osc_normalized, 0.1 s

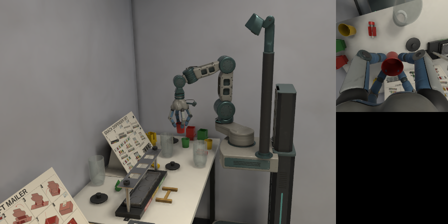R 426 -37 231, 0 0 -100, 86 52 0, 48, tips 0 -34 157, 35 0 157, 0 33 158, -31 0 157. Base. Camera -6 1796 851, 26 -93 -28, -97 -26 -4

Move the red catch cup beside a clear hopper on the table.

[0.000, 0.000, -0.073, 0.000, 0.000, 0.000, 0.59, 0.000, 0.000, 0.000, 0.000, 0.000, 0.000, 0.000, 0.000, 0.000, 0.000, 0.000, 0.000, 0.000, 0.000, 0.000]
